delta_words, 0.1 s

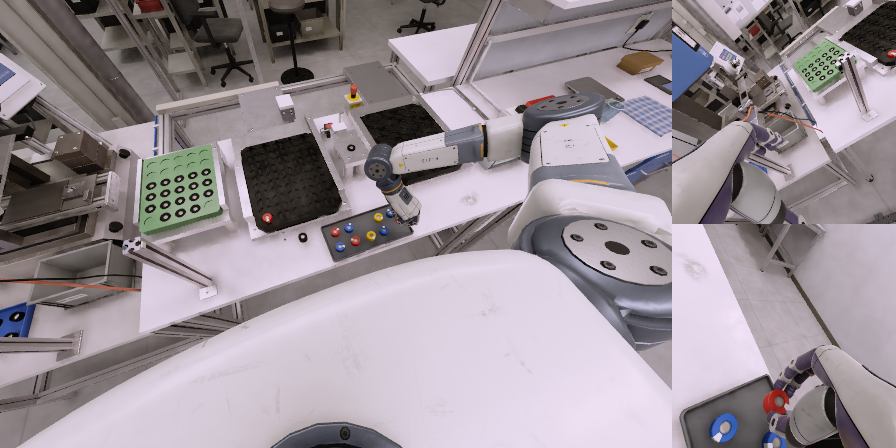R 205 613 354, 0 100 0, 84 0 -55, 22, tips 16 28 124, 24 66 125, 6 65 126, -9 41 57, -21 41 52. L -500 281 -155, 0 100 0, 39 0 -92, 96, tips 15 12 123, 21 -106 124, 4 -106 125, -13 -107 122, -28 -104 102. Base. Head -23 62. Camera 1538, 0 88 47, 100 0 0

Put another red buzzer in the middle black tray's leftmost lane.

R left 48 up 6 away 5 ccw 7 close 15t501519495i499491498m500489496r499501498l500501499 L left 1 away 1 B500500500 E501500
